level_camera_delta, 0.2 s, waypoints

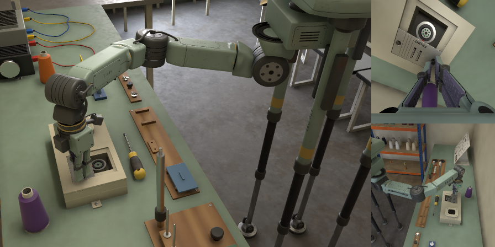R -244 736 737, 0 100 0, 77 0 -63, 7. Base. Camera 1626, 2 61 79, 100 -4 0

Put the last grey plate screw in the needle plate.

R500508500500500500498 B500500500
